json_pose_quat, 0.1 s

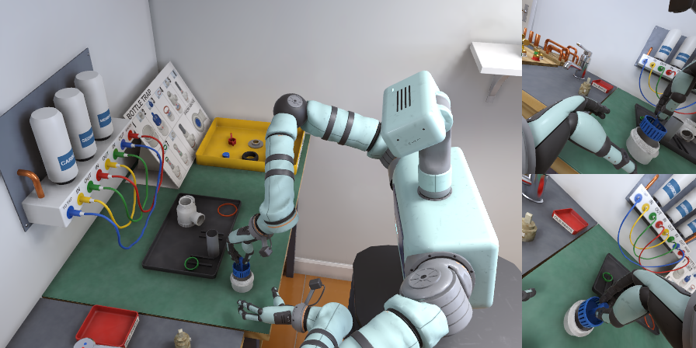R 490 -6 101, 0 0 -100, 96 -29 -1, 6, tips 13 27 104, 18 46 105, 4 46 105. L 437 69 51, 54 -78 -31, -82 -57 0, 80, tips 13 7 104, 18 -86 105, 3 -86 105. Base. Camera 343 818 991, 9 -80 -60, -99 -11 0
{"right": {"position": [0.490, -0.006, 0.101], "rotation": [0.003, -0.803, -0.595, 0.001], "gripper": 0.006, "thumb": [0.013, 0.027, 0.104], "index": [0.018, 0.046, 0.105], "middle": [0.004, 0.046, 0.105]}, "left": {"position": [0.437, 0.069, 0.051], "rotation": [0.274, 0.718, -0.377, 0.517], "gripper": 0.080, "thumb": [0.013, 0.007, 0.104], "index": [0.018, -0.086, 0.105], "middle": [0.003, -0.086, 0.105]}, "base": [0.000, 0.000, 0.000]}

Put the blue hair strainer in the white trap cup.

{"right": {"position": [0.489, -0.007, 0.097], "rotation": [-0.002, -0.803, -0.595, -0.006], "gripper": 0.000, "thumb": [0.014, 0.035, 0.102], "index": [0.017, 0.042, 0.103], "middle": [0.004, 0.043, 0.104]}, "left": {"thumb": [0.013, 0.007, 0.105], "index": [0.018, -0.086, 0.106], "middle": [0.003, -0.085, 0.105]}}
